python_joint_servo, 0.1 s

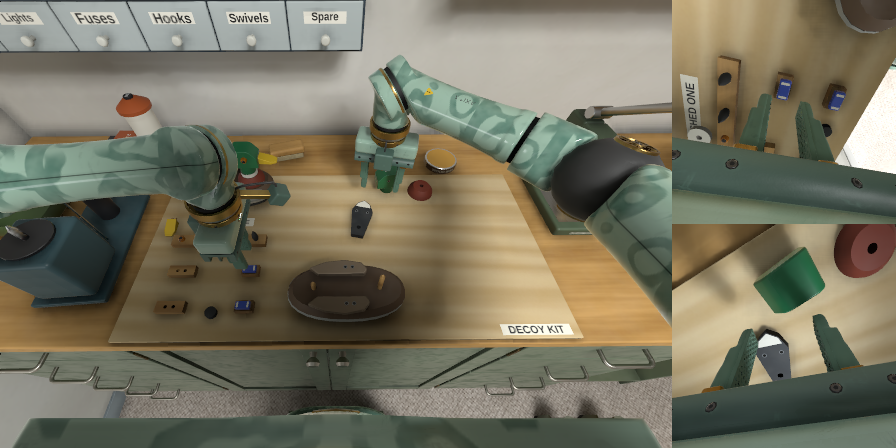R joints 80 15 -79 67 -143 110 28, 562 -94 66, 0 -1 -100, -23 -97 1, 57. L joints 83 44 -90 123 111 -106 23, 378 162 82, 0 0 -100, -100 0 0, 27. Torso joints 362. Base. Head 0 54. Camera 131 1 509, 59 0 -81, 0 -100 0
right.servo_j([1.392, 0.264, -1.373, 1.163, -2.496, 1.921, 0.483])
right.gripper.move(0.057)
left.servo_j([1.451, 0.769, -1.570, 2.142, 1.944, -1.858, 0.402])
left.gripper.move(0.027)
torso.move(0.362)
base.move(0.000, 0.000, 0.000)
head.move(0.001, 0.941)

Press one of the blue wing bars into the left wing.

right.servo_j([1.392, 0.263, -1.374, 1.163, -2.496, 1.922, 0.483])
left.servo_j([1.447, 0.773, -1.572, 2.144, 1.936, -1.857, 0.401])
head.move(0.003, 0.942)
